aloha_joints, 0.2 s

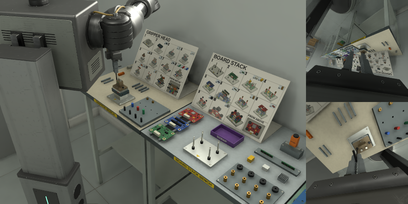R joints 92 4 -116 86 -64 3 43, 519 -60 1026, 0 -1 -100, -77 -64 0, 4. L joints 62 75 -76 116 -53 23 43, 399 308 1107, 0 -71 -71, 100 0 -1, 22. Torso joints 928. Base. Camera -860 -622 1774, 81 21 -54, 24 -97 -1
[1.085, 1.305, -1.320, 2.027, -0.918, 0.400, 0.748, 0.20, 1.603, 0.073, -2.032, 1.507, -1.121, 0.055, 0.746, 0.04, 0.928, 0.000, 0.000, 0.000]

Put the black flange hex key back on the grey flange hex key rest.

[1.098, 1.236, -1.304, 2.045, -0.923, 0.348, 0.820, 0.20, 1.615, 0.076, -2.024, 1.514, -1.129, 0.063, 0.748, 0.00, 0.928, 0.000, 0.000, 0.000]
